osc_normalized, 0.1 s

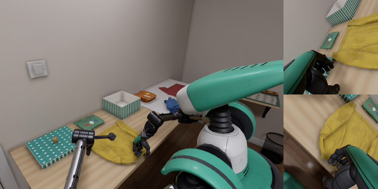R 386 13 42, -32 0 -95, 93 19 -32, 35, tips 15 24 123, 21 74 125, 4 75 125, -13 73 122, -27 76 109. L 567 206 117, 20 -1 -98, -77 61 -17, 42, tips 15 -18 125, 21 -75 126, 4 -75 126, -12 -76 122, -28 -79 109. Base. Camera 52 498 648, 55 -73 -41, -79 -61 5

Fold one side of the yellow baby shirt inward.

[0.010, 0.001, 0.033, 0.011, -0.016, 0.019, 0.40, 0.000, 0.000, 0.000, 0.000, -0.006, -0.002, -0.004, -0.010, -0.003, 0.000, 0.000, 0.000, 0.000, 0.000, 0.000, 0.046, -0.013, -0.004, 0.014, 0.014, -0.061, 0.11, 0.000, 0.000, 0.000, 0.000, 0.000, 0.000, 0.000, 0.000, 0.000, 0.000, 0.000, 0.000, 0.000, 0.000, 0.000, 0.000, 0.000, 0.000]
